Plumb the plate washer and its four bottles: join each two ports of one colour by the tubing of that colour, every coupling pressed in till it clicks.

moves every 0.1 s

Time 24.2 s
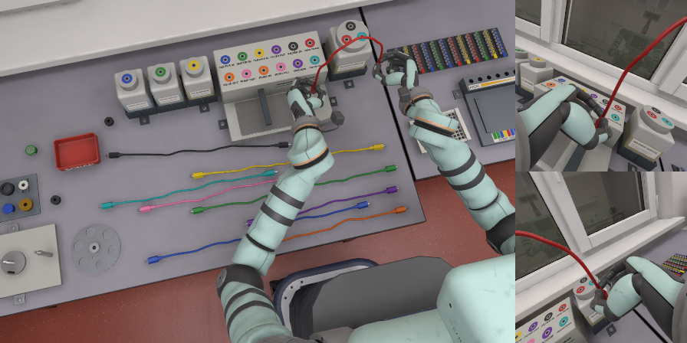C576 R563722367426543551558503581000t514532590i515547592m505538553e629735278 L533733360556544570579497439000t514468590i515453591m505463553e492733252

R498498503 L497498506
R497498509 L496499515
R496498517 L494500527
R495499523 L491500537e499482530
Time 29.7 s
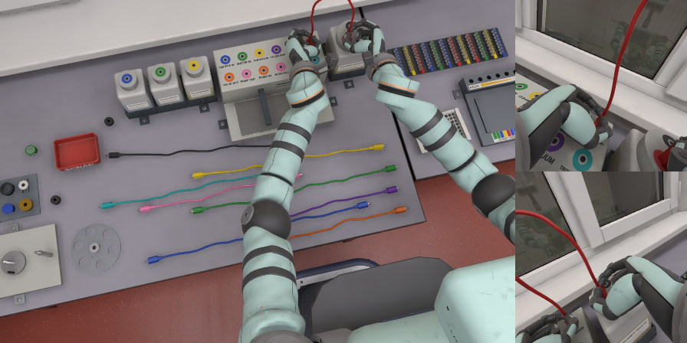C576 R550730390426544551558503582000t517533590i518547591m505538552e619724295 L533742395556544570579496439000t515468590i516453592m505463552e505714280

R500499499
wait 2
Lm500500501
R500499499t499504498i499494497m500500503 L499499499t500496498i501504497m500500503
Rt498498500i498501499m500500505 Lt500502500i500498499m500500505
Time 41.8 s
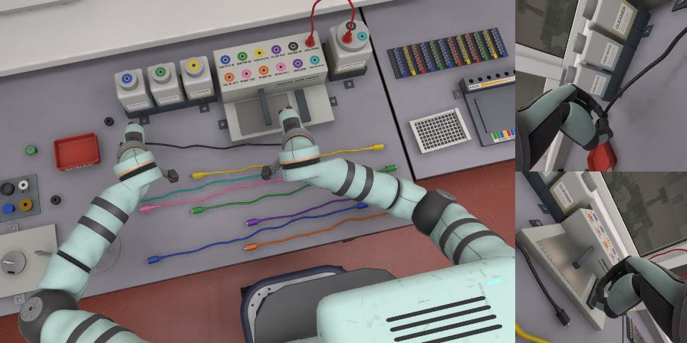C576 R520749342517596524476481595000t515536590i516546591m506537557e591725287 L430752332463593506508509401000t515469590i516454591m506463553e417697239

R530471511495502524500 L529478510511497473500t501493497
R529471511494502524500 L530479510512496473500t501492496i501507496
R526471511494502524500 L532479509512495473500t501491496i501508496m500500499
R524472511494502523500 L534479509511494474500t501491495i501509495
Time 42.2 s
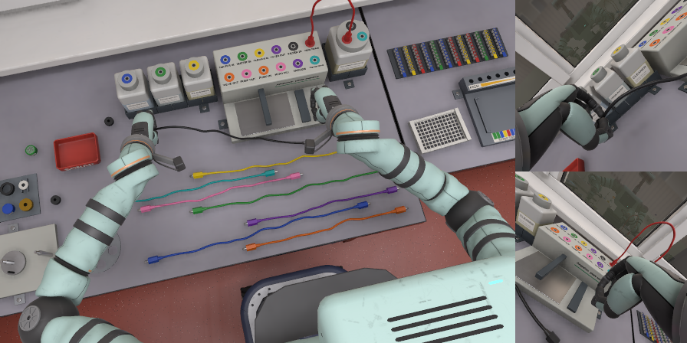C576 R532736347482597515486483597000t515536590i516546591m506537557e607726287 L444743337503598522519521404000t515469590i516455591m506462553e417699237

R521472511494501523500 L537480509511492474500
R518474512494501523500 L540482509510491474500t501491495e517526502
R516478512494501523500 L541484509509491475500e522530504
R515484511494501524500 L542488509508489474500e531537504
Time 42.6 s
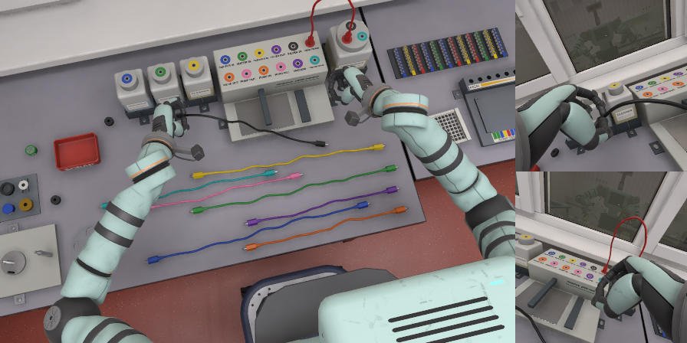C576 R540723352446584505493490599000t515536590i516546591m506537557e616725285 L464734343539583541542523412000t515469590i520456591m506462552e424710237

R514490511494501523500 L543493508508488474500e540542503
R514496511494501522500 L544497508507487475500
R514499512494501522500 L546499509505486476500
R514500512495500520500 L548500510504486478500
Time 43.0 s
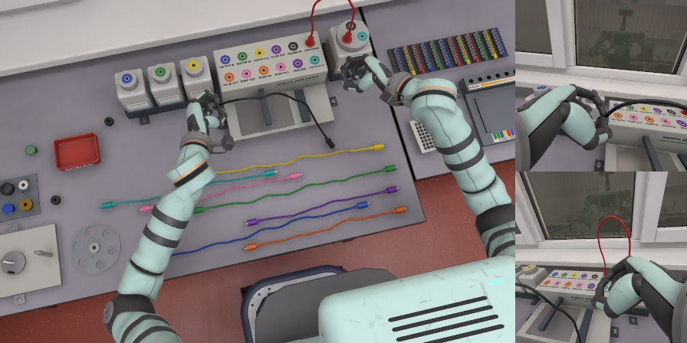C576 R545720358421561498496498600000t515536590i516546591m506537557e621726281 L484732348557559558566510425000t515469590i520456591m506462552e446728239

R515502512495500516500 L548501510503486482500e567526506
R516502512496500512500 L545503509502487486500e554514509
R513503508498500507500 L532503506502492492500t501492496i497507496e529504510
R509503504499500503500 L518502504501496497500t501494497i497505497e510499508
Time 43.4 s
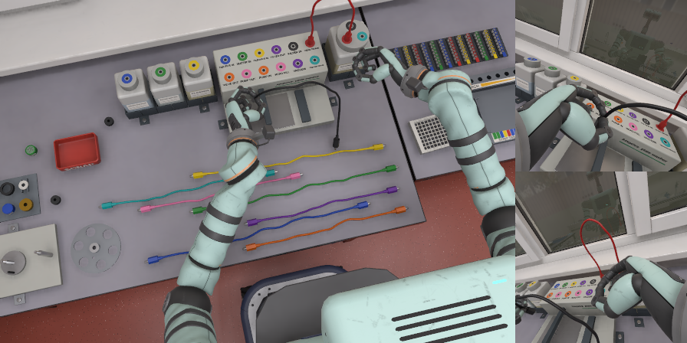C576 R550721363411545495496503600000t515536590i516546591m506537557e623726280 L501732353557545569578498437000t515469590i520456591m506462552e467735242

L507501501t501496498i498503498
R500499499 Li501504498
R499499499 Lm500500501
hold
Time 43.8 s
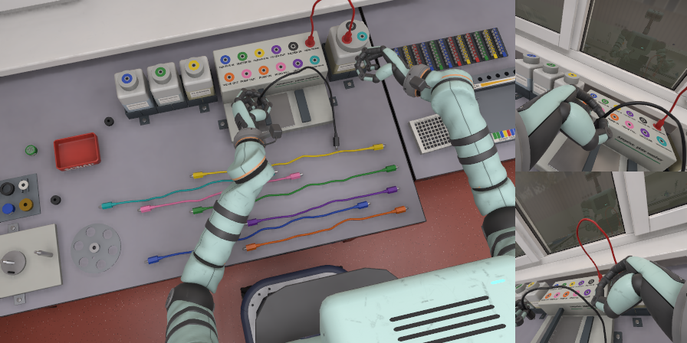C576 R552722364410544495496504600000t515536590i516546591m506537557e624726280 L504733353556544570579497439000t514469590i516455592m506462552e468735244

hold
hold
L498499499
R498498498
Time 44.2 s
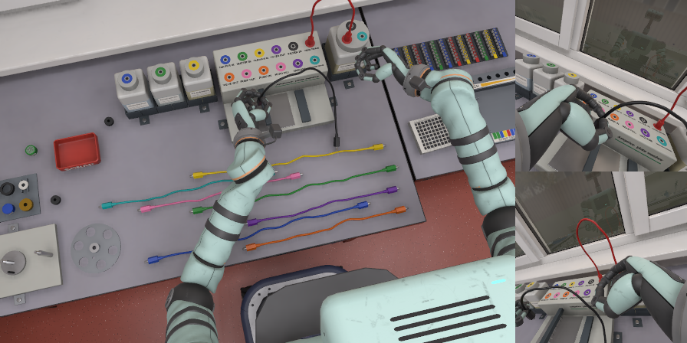C576 R552722364410544495496504600000t515536590i516546591m506537557e624726280 L504733354556544570579497439000t514469590i516455592m506462553e468735243

hold
R499499499 L499498499
hold
hold
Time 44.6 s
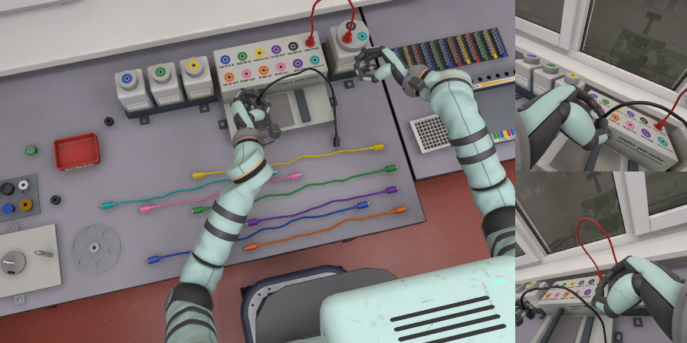C576 R552722364410544495496504600000t515536590i516546591m506537557e623726280 L503733354556544570579497439000t514469590i516455592m506462553e468735243

B500494500
B499480500
L503498499500500500500 B498466500
B498459501
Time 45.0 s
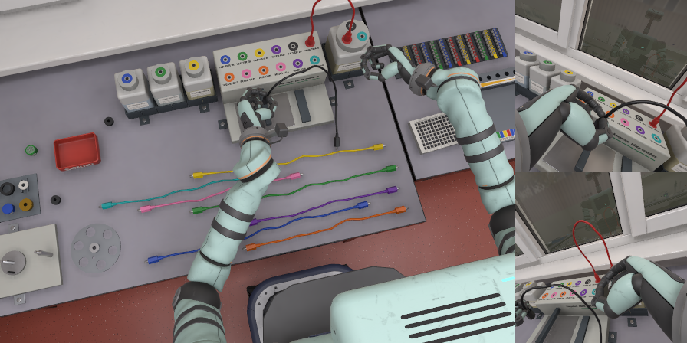C576 R558722365411545495496504600000t515536590i516546591m506537557e631726281 L509733354556544570579496439000t514469590i516455592m506462553e476735245

L506498500 B498461501
B498473500
hold
hold
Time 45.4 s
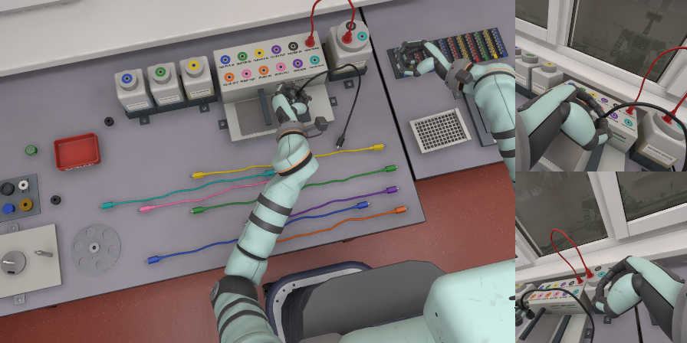C576 R573723367410543494496504600000t515536590i516546591m506537557e643726283 L525733357555545570579497439000t514469590i516455592m506462553e487735246

hold
hold
hold
R505499500500500501500
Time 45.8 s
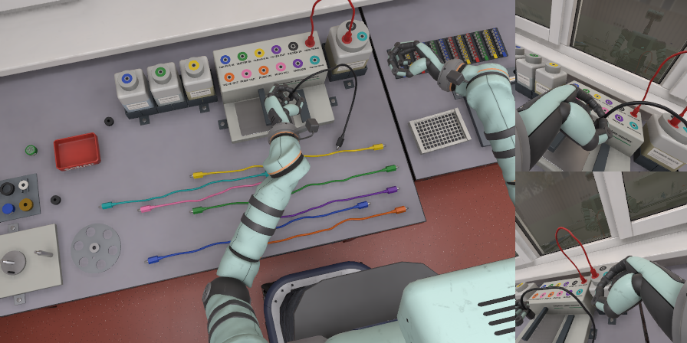C576 R570722367410544494496504600000t515536590i516546591m506537557e642726283 L522733356556544570579497439000t514469590i516455592m506462553e487735246

R501498499
hold
hold
hold
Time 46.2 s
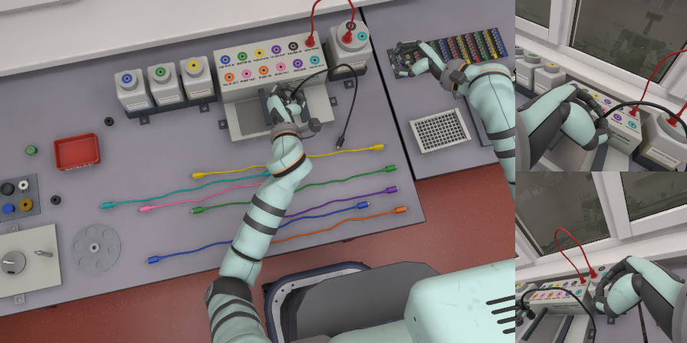C576 R570722367410544494496504600000t515536590i516546591m506537557e643726283 L522733357556544570579497439000t514469590i516455592m506462553e487735246

hold
hold
R498498507 L499498506e494494509
R496498517 L496498515e488489518
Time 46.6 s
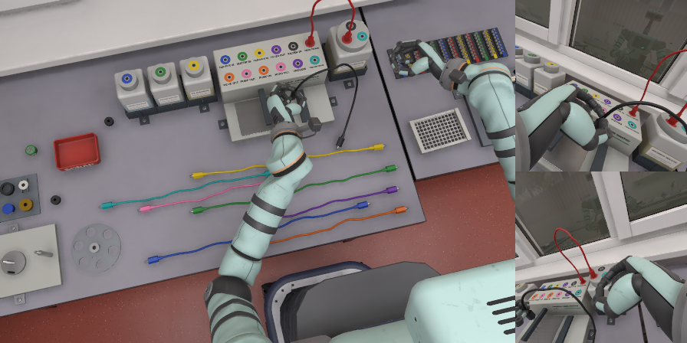C576 R570722368410544494496504600000t515536590i516546591m506537557e642726284 L522733358556544570579497439000t514469590i516455592m506462553e486734248

R492498531 L493499527e491485526
R490499542 L491500537e497482532
R489498547 L491499543t501494498i500505497e501478535
R487498547 L492499543i501506496e505475536
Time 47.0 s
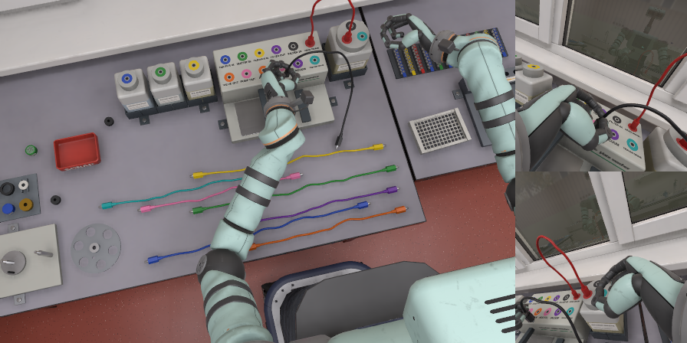C576 R566722385410543494495504600000t515536590i516546591m506537557e633718297 L519734373556544570579497439000t514469590i516455592m506462553e484726261

R482499537 L498499539t501492497i501507496e511475534
R478499524 L505500534t502492496i502508495
R476501511 L510501527t502491496i502509495m500500499
R477502502 L512502519t502491495
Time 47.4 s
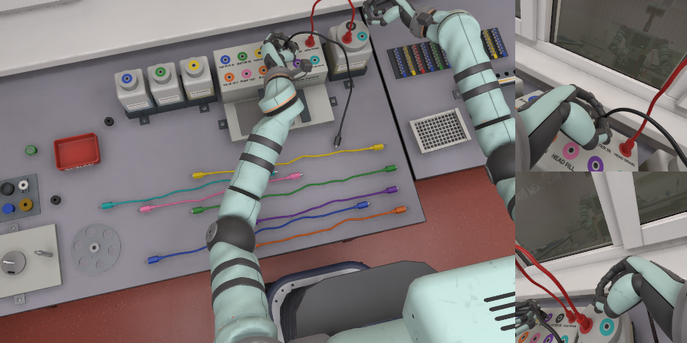C576 R558723397410543494495504600000t515536590i516546591m506537557e620710306 L519735388556544570579497439000t514468590i517455592m506462553e490717274

R484502498 L510502511
R491500498 L507501505i501509494
R496499498 Lt502492496i501508495
L500498499t502495498i501505497
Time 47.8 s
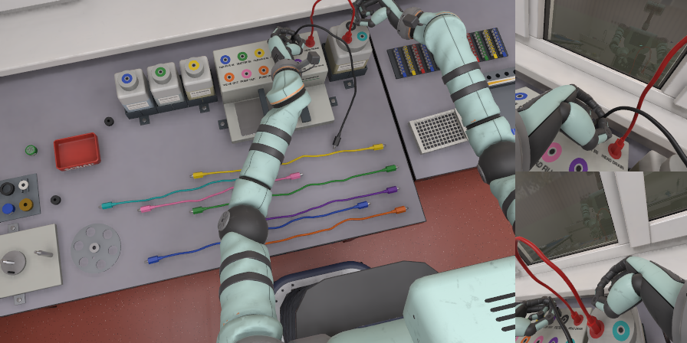C576 R552725397410544494495504600000t515536590i516546591m506537557e617709307 L523736393556544570579497439000t514468590i516455592m506462552e495714277

Lt502496498
Lm500500501
hold
hold
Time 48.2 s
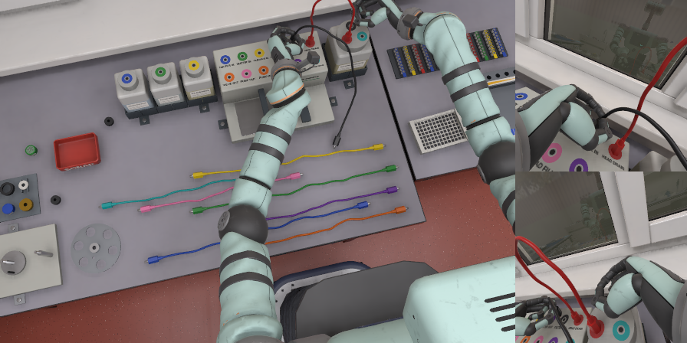C576 R552725397410544494496504600000t515536590i516546591m506537557e617709307 L523736393556544570579497439000t514469590i516455592m506462553e495714277

hold
hold
R500497498
hold
